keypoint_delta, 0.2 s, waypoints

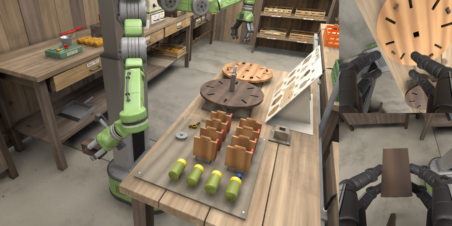R -259 590 727, -63 71 32, 45 0 89, 38, tips 18 -26 147, 18 28 146, -18 28 146, -18 -26 146. L 424 387 1515, -10 99 -9, 69 1 -72, 50, tips 18 33 147, 18 -33 147, -18 -33 147, -18 33 147. Base. Camera 1414, 1 52 86, 100 -1 0

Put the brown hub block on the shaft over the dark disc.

R500500501507499513494499486t500500500i500500500m500500500r500500500 L500500501503500497497500503t500500500m500500500r500500500 B510492500
